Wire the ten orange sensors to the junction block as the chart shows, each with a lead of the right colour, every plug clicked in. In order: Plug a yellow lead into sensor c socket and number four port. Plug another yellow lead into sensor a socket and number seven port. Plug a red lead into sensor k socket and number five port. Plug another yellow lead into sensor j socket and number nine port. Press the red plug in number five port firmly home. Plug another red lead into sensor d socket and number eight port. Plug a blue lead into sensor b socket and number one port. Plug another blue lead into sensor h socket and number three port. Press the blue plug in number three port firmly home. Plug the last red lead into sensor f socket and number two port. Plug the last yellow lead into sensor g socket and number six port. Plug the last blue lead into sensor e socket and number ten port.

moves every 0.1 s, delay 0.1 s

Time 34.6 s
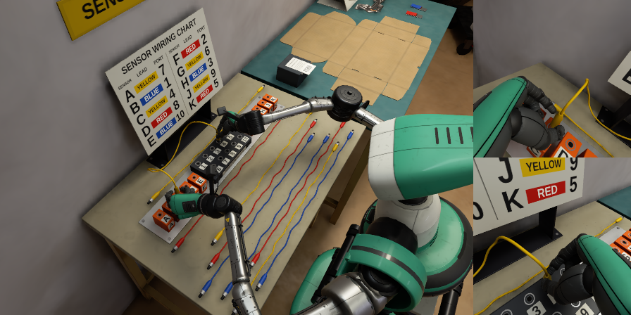C551 R483721454449586499497500600001t516535624i517556625m507545562r490543556l478542551e588689459 L454720389469560574593502537011t515472625i515435626m507457574r490460566l479461559e515697282

R500510501
R499511501
R499512501
R499512501
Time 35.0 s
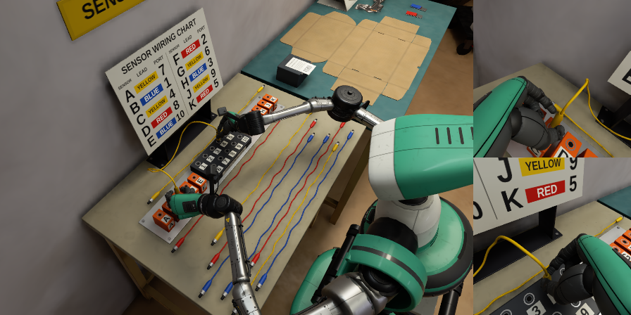C551 R483721454449586499498500600001t517535624i517556625m507545562r490543556l478542551e588689459 L454720389469560574593502537011t515472625i515435626m507457574r490460566l479461559e515697282

R499513501
R499514501
R499515501t501528487i505472486
hold
R498516502
